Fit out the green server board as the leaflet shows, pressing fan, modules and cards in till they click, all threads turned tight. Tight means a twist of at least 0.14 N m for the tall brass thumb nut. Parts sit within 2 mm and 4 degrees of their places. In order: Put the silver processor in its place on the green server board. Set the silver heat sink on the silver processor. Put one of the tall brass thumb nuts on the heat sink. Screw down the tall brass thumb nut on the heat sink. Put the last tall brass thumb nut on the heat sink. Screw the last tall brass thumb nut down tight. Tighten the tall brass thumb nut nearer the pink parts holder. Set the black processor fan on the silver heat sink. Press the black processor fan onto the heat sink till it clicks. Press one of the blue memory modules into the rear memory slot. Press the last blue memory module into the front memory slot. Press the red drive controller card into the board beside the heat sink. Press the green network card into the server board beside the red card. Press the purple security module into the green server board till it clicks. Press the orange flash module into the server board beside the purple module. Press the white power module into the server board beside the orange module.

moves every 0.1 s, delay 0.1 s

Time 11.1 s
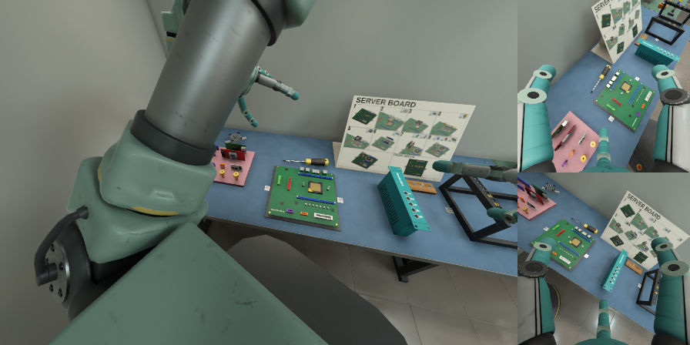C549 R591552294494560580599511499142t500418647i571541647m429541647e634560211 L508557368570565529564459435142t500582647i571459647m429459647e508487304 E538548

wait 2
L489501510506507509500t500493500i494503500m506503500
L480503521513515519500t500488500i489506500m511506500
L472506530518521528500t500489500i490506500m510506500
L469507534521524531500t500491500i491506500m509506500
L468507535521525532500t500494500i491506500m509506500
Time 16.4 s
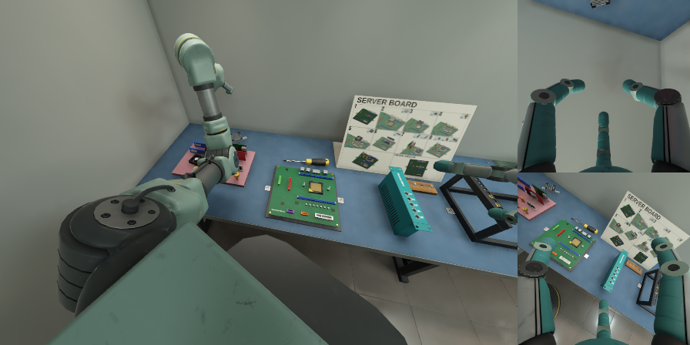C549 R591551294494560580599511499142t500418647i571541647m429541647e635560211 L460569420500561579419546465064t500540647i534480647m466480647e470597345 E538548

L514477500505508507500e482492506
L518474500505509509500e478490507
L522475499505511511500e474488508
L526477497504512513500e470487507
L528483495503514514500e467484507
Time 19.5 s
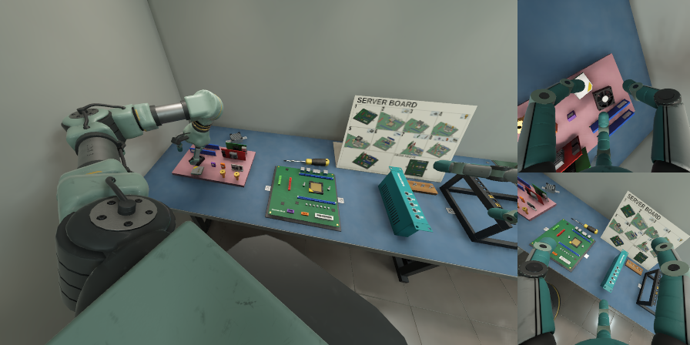C549 R591551294494560580599511499142t500418647i571541647m429541647e635560211 L431617378450587506414450511064t500540647i534480647m466480647e401562336 E538548

L500498499500500500500
L500499499
L499509496
L498521493500499500500
L497530490
L496531490
L497523492
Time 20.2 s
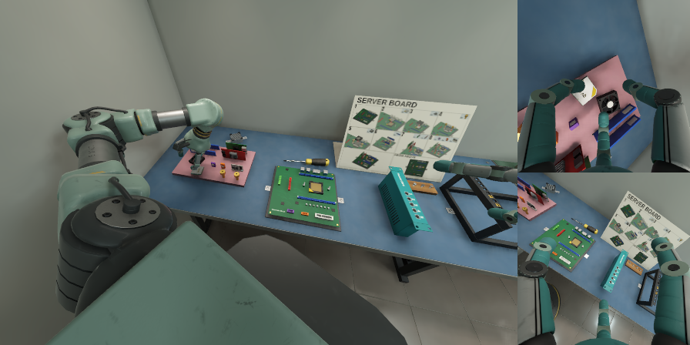C549 R591551294494560580599511499142t500418647i571541647m429541647e635560211 L430624376450587506414450510064t500540647i534480647m466480647e401564335 E538548

hold
hold
hold
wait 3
L500497498
hold
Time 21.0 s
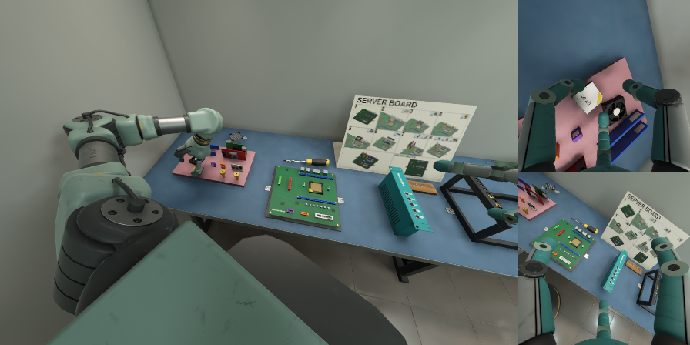C549 R591551294494560580599511499142t500418647i571541647m429541647e635560211 L430629375450587506414450510064t500540647i534480647m466480647e400565335 E538548

hold
L500498498
L500498498
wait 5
L500507499
L500514499500499500500e506504504
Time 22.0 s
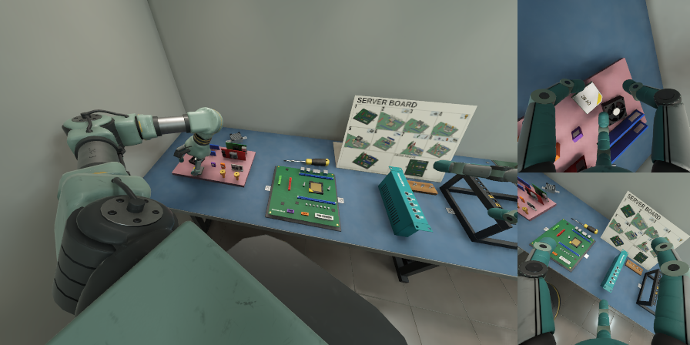C549 R591551294494560580599511499142t500418647i571541647m429541647e635560211 L430628375450587506414450510064t500540647i534480647m466480647e400565335 E538548

L501517499
L500514499
L500509499
hold
hold
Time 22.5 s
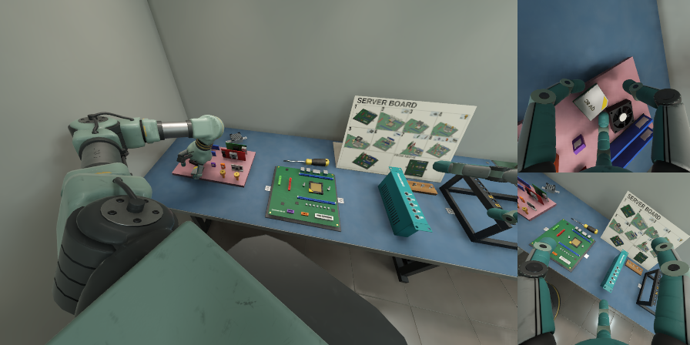C549 R591552294494560580599511499142t500418647i571541647m429541647e635560211 L430635375450587505414450509064t500540647i534480647m466480647e401566335 E538548

hold
Lt500496500i496502500m504502500
Lt500488500i489506500m511506500
Lt500488500
Lt500496499i496503499m504503499
Lt500498498i493504497m507503497
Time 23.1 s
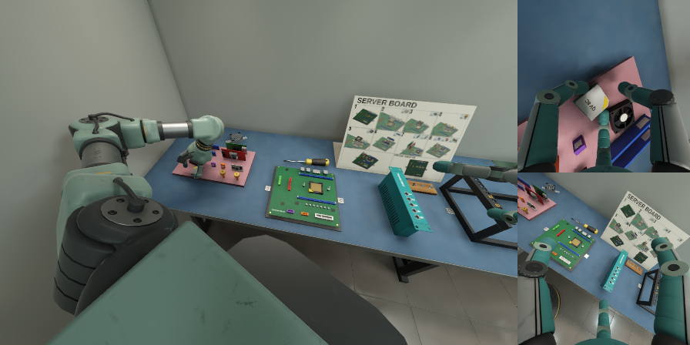C549 R591552294494560580599511499142t500418647i571541647m429541647e635560211 L430635375450587505414450509048t500530647i529484647m471484647e401567335 E538548

Lt500496497i489505495m511505495
Lt500495498
Lt500497499
Lm509502498
hold
